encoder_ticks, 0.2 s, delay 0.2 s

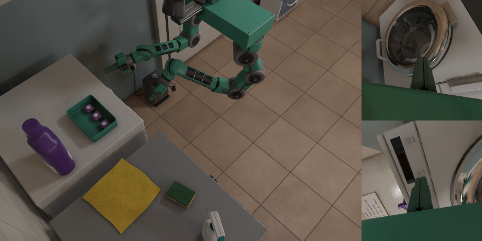R joints 1 -41 32 123 143 37 107, 498 -303 752, 96 -26 -8, -7 6 -100, 0. L joints -46 -24 38 109 125 101 142, 406 -51 644, 69 -15 -71, 57 72 41, 0. Torso joints 38. Base. Camera 967 835 2053, -36 -40 -84, -72 69 -3
2059,1584,2414,3445,3680,2468,3269,0,1521,1776,2479,3283,3474,3192,3668,0,38,0,0,2048

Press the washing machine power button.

2070,1726,2446,3306,3714,2503,3214,0,1522,1776,2479,3283,3475,3192,3668,0,38,0,0,2048
